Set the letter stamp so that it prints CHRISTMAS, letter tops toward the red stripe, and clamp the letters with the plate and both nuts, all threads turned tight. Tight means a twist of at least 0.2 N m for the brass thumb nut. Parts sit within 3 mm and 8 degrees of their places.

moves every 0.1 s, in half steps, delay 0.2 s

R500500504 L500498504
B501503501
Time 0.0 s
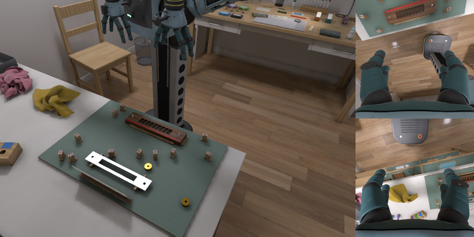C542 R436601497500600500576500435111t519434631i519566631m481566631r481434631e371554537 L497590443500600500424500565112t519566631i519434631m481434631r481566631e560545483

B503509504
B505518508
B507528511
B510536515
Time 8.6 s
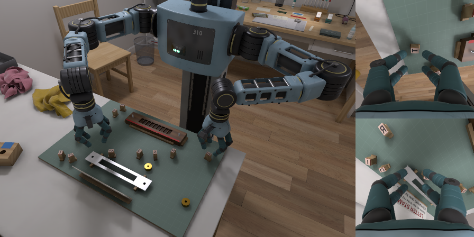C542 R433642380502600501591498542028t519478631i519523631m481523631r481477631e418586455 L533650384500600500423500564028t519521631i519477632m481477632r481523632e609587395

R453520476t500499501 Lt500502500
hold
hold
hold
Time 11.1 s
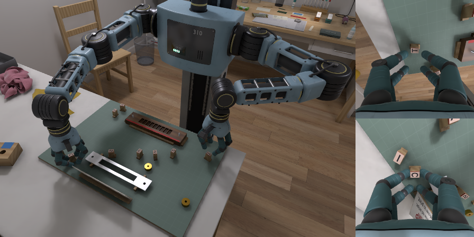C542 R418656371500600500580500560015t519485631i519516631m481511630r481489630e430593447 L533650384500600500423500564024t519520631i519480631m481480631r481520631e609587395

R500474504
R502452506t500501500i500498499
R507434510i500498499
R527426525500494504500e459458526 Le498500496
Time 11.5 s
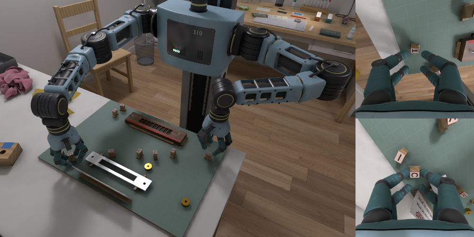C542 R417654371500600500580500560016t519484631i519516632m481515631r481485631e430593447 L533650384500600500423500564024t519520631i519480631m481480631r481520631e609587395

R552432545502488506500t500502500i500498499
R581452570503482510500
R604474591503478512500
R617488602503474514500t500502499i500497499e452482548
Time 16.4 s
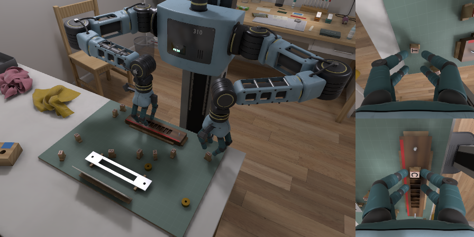C542 R471652421497600496545504589023t519479630i519518630m481521631r481479631e409588465 L533650384500600500423500564024t519520631i519480631m481480631r481520631e608586395

R465456518496492492500i500499500m500499500r500501500
R428464534495484482500t500501500i500499500
R397478549493474474500i500499500e433500647
R377496558494470470500i500501500
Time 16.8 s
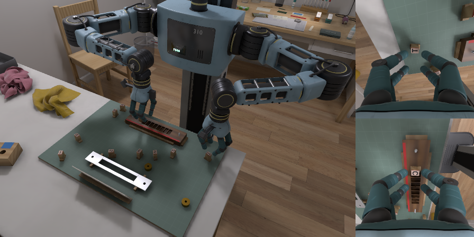C542 R469647421499600496544504590025t519479631i519520631m481521631r481479631e407587468 L533650384500600500423500564024t519520631i519480631m481480631r481520631e608586395

R373510558494468468500i500501500
R395518549495474474500
R424522536497480482500
R457518522499488490500
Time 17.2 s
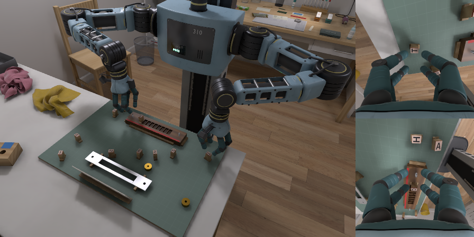C542 R452645429516598493531501595024t519480631i519520631m481520631r481480631e397588494 L533650384500600500423500564024t519520631i519480631m481480631r481520631e608586395

hold
hold
hold
hold
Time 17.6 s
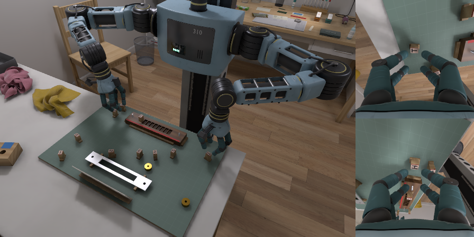C542 R443648433525597494522501597024t519480631i519520631m481520631r481480631e396589506 L533650384500600500423500564024t519520631i519480631m481480631r481520631e608586395

hold
hold
hold
R502498500
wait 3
R504512502
R504526502
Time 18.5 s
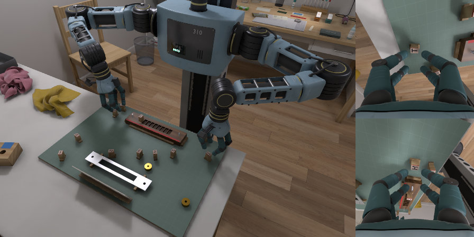C542 R442648433525597494522500598024t519480631i519520631m481520631r481480631e396589506 L533650384500600500423500564024t519520631i519480631m481480631r481520631e608586395

R504534502502498500500
R502534502t500505500i500495500m500495500r500505500
R502524502
R502514502t500501500i500498500m500499500r500501500
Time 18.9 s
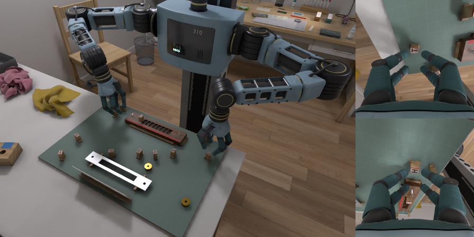C542 R443652433525597495522500598024t519480631i519520631m481520631r481480631e396590505 L533650384500600500423500564024t519520631i519480631m481480631r481520631e608586395

Rt500506498i500490497m500490497r500510497
R500502502t500510496i500484494m500484494r500516494
Rt500512496i500482493m500483493r500517493
R500498502t500510497i500485494m500490496r500510496
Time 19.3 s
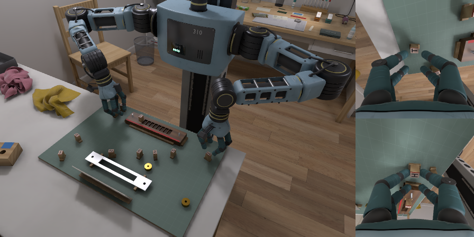C542 R443654433525597495521499598014t519484630i519515631m481513630r481487630e396591505 L533650384500600500423500564024t519520631i519480631m481480631r481520631e608586395

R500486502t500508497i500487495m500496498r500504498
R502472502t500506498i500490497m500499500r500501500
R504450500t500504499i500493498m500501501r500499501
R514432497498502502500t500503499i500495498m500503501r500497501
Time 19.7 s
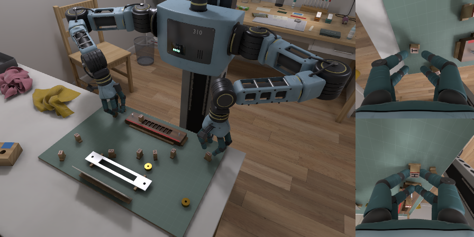C542 R443654434525597495521499598013t519485630i519515631m481506628r481494628e396591505 L533650384500600500423500564024t519520631i519480631m481480631r481520631e608586395

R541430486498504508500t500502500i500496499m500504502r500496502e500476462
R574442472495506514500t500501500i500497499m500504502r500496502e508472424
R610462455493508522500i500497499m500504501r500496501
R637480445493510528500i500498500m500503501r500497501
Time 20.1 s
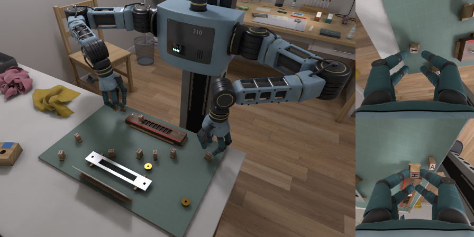C542 R445645433524597494522501598014t519485631i519515631m481509629r481491629e396589504 L533650384500600500423501564024t519520631i519480631m481480631r481520631e608587395

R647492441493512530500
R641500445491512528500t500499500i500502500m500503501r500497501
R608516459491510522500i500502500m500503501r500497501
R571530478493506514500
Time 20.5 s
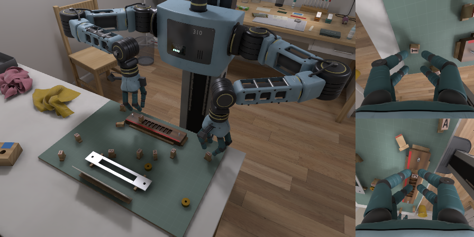C542 R466640423507599490527508596011t519486631i519514631m481512630r481488630e401585480 L533650384501600500423501564024t519520631i519480631m481480631r481520631e608587395

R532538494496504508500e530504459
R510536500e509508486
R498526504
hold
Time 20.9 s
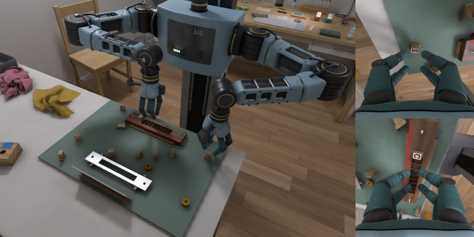C542 R478644419498599487530513595014t519485631i519515631m481515631r481485631e411584463 L534650384500600500423500564024t519520631i519480631m481480631r481520631e608587395

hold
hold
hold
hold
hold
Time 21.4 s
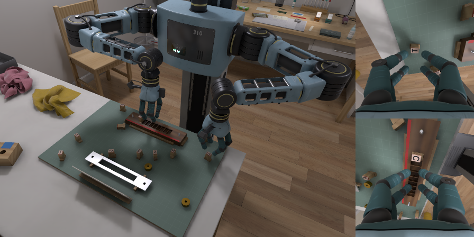C542 R477647419498599486530514594014t519485631i519515631m481515631r481485631e411585462 L533650384500600500423500564024t519520631i519480631m481480631r481520631e608587395

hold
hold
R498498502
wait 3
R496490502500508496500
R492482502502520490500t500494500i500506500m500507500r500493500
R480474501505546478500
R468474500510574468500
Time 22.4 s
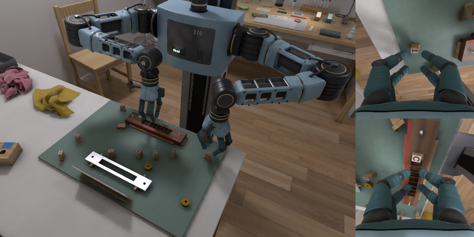C542 R477647419499599486532513594014t519485631i519516631m481515631r481485631e411585463 L533650384500600500423500564024t519520631i519480631m481480631r481520631e608587395

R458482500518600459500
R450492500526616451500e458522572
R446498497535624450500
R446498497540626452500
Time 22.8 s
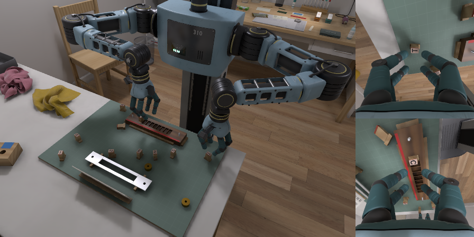C542 R473643419509599490562502578026t519479631i519521631m481521631r481479631e406586469 L533650384500600500423500564024t519520631i519480631m481480631r481520631e608587395

R446500497550624454500
R446500497556622455500
R446502497564620457500e486512543
R446502497570618459500
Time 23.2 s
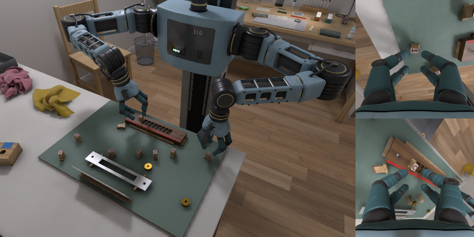C542 R464643418535594498594466508026t519479631i519521631m481522631r481478631e401590481 L533650384500600500423500564024t519520631i519480631m481480631r481520631e608587395

R446500497578612462500
R446502497584608464500
R448506497588600466500
R452512498588590470500
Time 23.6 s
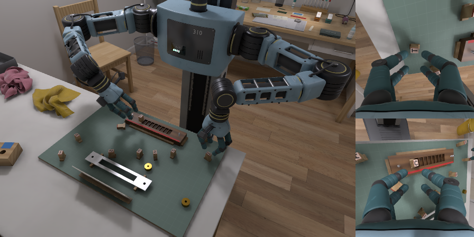C542 R456643418556583504565459436026t519479631i519521631m481522631r481478631e399592487 L533650384500600500423500564024t519520631i519480631m481480631r481520631e608587395

R462518500573570478500
R474522501555548485500e504510490
R486516501532528492500e502502492
hold
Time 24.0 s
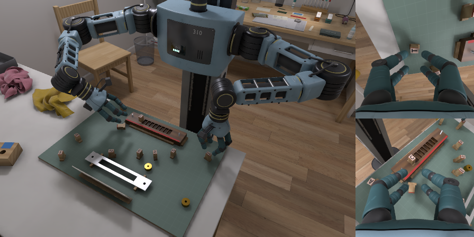C542 R449645417571570509521491403026t519479631i519521631m481522631r481478631e399595488 L533650384500600500423500564024t519520631i519480631m481480631r481520631e608587395

hold
hold
hold
hold
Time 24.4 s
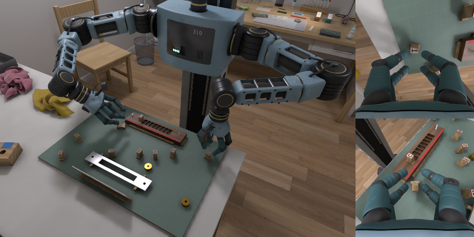C542 R447646417574567509512501401026t519479631i519521631m481522631r481478631e399595487 L533650384500600500423500564024t519520631i519480631m481480631r481520631e608587395

hold
hold
R502500500
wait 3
R502512502500498500500
R504526504500494500500
R504536504
R502540502
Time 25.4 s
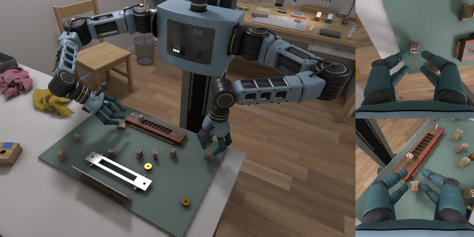C542 R448647417574567509512500401026t519479631i519521631m481522631r481478631e399596487 L533650384500600500423500564024t519520631i519480631m481480631r481520631e608587395

R500538502
R502534502t500504500i500496500m500495500r500505500
R502524502
R500514502t500504500i500496500m500495500r500505500
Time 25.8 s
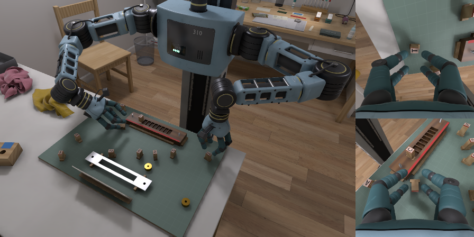C542 R448653417574567512515501401026t519479631i519521631m481522631r481478631e400598485 L533650384500600500423500564024t519520631i519480631m481480631r481520631e608587395

R500506502t500504500i500496500m500496500r500504500
Rt500505498i500491497m500491497r500509497
Rt500512495i500481492m500480491r500520491
Rt500516493i500476488m500473487r500526487
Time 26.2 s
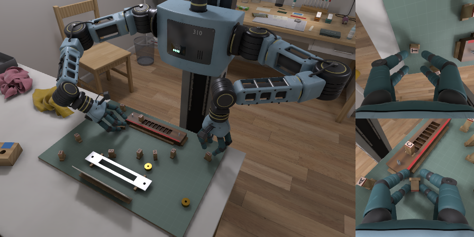C542 R448656417574567511515500401017t519483631i519517631m481517631r481483631e400599485 L533650384500600500423500564024t519520631i519480631m481480631r481520631e608587395

R500496504500500500500t500511496i500484492m500476489r500521490
R500488504t500503499i500495498m500481492r500515493
R502480504500504506500t500492504i500512506m500499501r500497502
R504476502499512514500t500492504i500512505
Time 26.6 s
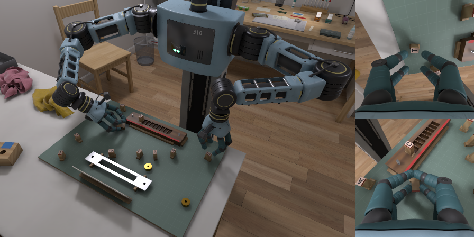C542 R448656417573567511515500401000t519493627i519504626m481516630r481487630e400600485 L533650384500600500423500564024t519520631i519480631m481480631r481520631e608587395

R506478500499524530500t500493503i500510504
R510482500498534544500m500498500
R512486499501546556500e489450523
R514488497505554566500e496444500
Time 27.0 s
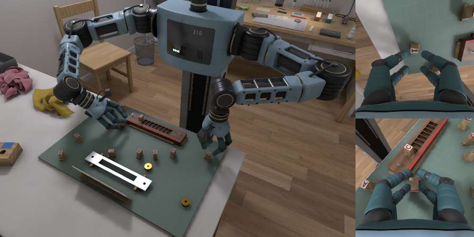C542 R448653417569572507509501400012t519485631i519514630m481516632r481484632e399597487 L533650384500600500423500564024t519520631i519480631m481480631r481520631e608587395

R514488493510558571500t500501500m500498499e505444470
R514490491514560573500r500502499e517444441
R511498489520562571500e530448413
R507504488526562571500m500498499
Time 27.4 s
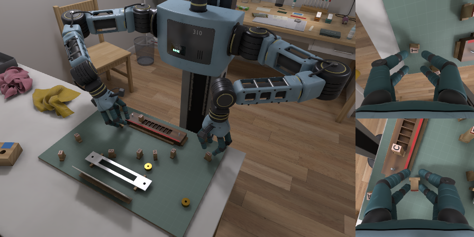C542 R450652416540591494482502402014t519485631i519515631m481516632r481483632e398589489 L533649385500600500423501564024t519520631i519480631m481480631r481520631e608587395

R505510488535562568500r500503499
R501514488541562566500
R500514490543558558500r500503499
R499514490540550550500m500497499
